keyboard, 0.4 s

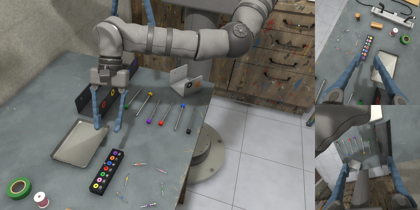R -75 375 742, 0 100 0, -92 0 40, 124. L -140 547 485, -8 87 -49, -99 -1 15, 40. Camera 686, 0 69 72, 100 0 0

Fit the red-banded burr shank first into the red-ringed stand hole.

L> d1 r1 w2
